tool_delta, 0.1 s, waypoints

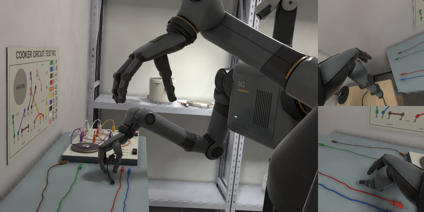R -140 427 1081, 15 85 -50, -99 15 -3, 6, tips 17 31 124, 25 63 125, 6 44 75, -13 40 66. L -20 96 665, 0 100 0, 93 0 36, 96, tips 17 13 122, 29 -106 123, 6 -107 125, -18 -107 121. Base. Camera 468, 1 17 99, 100 -8 0

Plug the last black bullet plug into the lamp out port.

R498500508500500500499t499500500i500499500m500500500r500501500 L500500500 B500500500
